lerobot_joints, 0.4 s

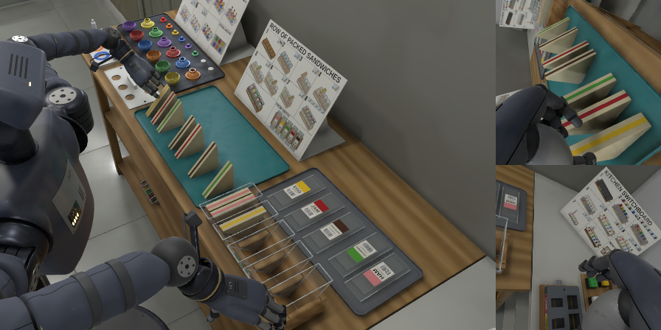R joints -15 131 24 121 96 -48 55, 493 -274 303, 0 0 -100, 100 0 0, 96, tips 15 -12 123, 21 106 124, 4 106 125, -13 107 122, -28 104 102. L joints 89 130 -106 84 142 -67 -135, 185 672 96, 43 24 -87, -50 87 -1, 21, tips 15 -22 124, 15 -72 125, 7 -44 74, -10 -40 66, -21 -40 59. Torso joints 701. Base. Camera 492 -704 1111, 1 71 -71, 100 -1 0
{"right_j1.pos": -14.9, "right_j2.pos": 131.0, "right_j3.pos": 23.5, "right_j4.pos": 120.7, "right_j5.pos": 95.8, "right_j6.pos": -48.1, "right_j7.pos": 55.0, "right_grip.pos": 100, "right_thumb_x.pos": 14.9, "right_thumb_y.pos": -12.0, "right_thumb_z.pos": 123.1, "right_index_x.pos": 21.1, "right_index_y.pos": 105.6, "right_index_z.pos": 124.2, "right_middle_x.pos": 3.9, "right_middle_y.pos": 106.3, "right_middle_z.pos": 125.3, "right_ring_x.pos": -12.5, "right_ring_y.pos": 106.7, "right_ring_z.pos": 121.6, "right_little_x.pos": -28.1, "right_little_y.pos": 104.4, "right_little_z.pos": 102.2, "left_j1.pos": 88.5, "left_j2.pos": 130.1, "left_j3.pos": -105.8, "left_j4.pos": 83.5, "left_j5.pos": 142.1, "left_j6.pos": -67.0, "left_j7.pos": -135.1, "left_grip.pos": 22, "left_thumb_x.pos": 14.9, "left_thumb_y.pos": -21.6, "left_thumb_z.pos": 124.4, "left_index_x.pos": 15.4, "left_index_y.pos": -71.7, "left_index_z.pos": 125.3, "left_middle_x.pos": 6.6, "left_middle_y.pos": -43.7, "left_middle_z.pos": 74.4, "left_ring_x.pos": -10.0, "left_ring_y.pos": -40.0, "left_ring_z.pos": 66.0, "left_little_x.pos": -21.1, "left_little_y.pos": -39.6, "left_little_z.pos": 59.3, "t1.pos": 701.1, "forward.pos": 0.0, "left.pos": 0.0, "turn_left.pos": 0.0}

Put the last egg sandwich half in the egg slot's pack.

{"right_j1.pos": -14.9, "right_j2.pos": 131.0, "right_j3.pos": 23.6, "right_j4.pos": 120.7, "right_j5.pos": 95.8, "right_j6.pos": -48.2, "right_j7.pos": 55.0, "right_grip.pos": 100, "right_thumb_x.pos": 14.9, "right_thumb_y.pos": -12.0, "right_thumb_z.pos": 123.1, "right_index_x.pos": 21.1, "right_index_y.pos": 105.6, "right_index_z.pos": 124.2, "right_middle_x.pos": 3.9, "right_middle_y.pos": 106.3, "right_middle_z.pos": 125.3, "right_ring_x.pos": -12.6, "right_ring_y.pos": 106.7, "right_ring_z.pos": 121.6, "right_little_x.pos": -28.2, "right_little_y.pos": 104.3, "right_little_z.pos": 102.2, "left_j1.pos": 89.5, "left_j2.pos": 129.8, "left_j3.pos": -107.6, "left_j4.pos": 83.4, "left_j5.pos": 141.7, "left_j6.pos": -65.4, "left_j7.pos": -135.7, "left_grip.pos": 22, "left_thumb_x.pos": 15.0, "left_thumb_y.pos": -21.3, "left_thumb_z.pos": 124.6, "left_index_x.pos": 15.4, "left_index_y.pos": -71.6, "left_index_z.pos": 125.2, "left_middle_x.pos": 6.6, "left_middle_y.pos": -43.8, "left_middle_z.pos": 74.4, "left_ring_x.pos": -10.1, "left_ring_y.pos": -39.7, "left_ring_z.pos": 65.3, "left_little_x.pos": -20.8, "left_little_y.pos": -39.6, "left_little_z.pos": 59.4, "t1.pos": 701.0, "forward.pos": 0.0, "left.pos": 0.0, "turn_left.pos": 0.0}
